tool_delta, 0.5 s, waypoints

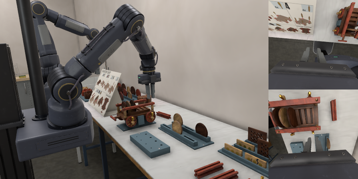R 66 272 1125, 1 100 0, 90 -1 43, 14. L -238 148 1340, 0 100 0, 43 0 -91, 26. Base. Camera 440, -2 20 98, 100 8 0

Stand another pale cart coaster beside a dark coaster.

R404587548501500500500 L500500500 B500500500
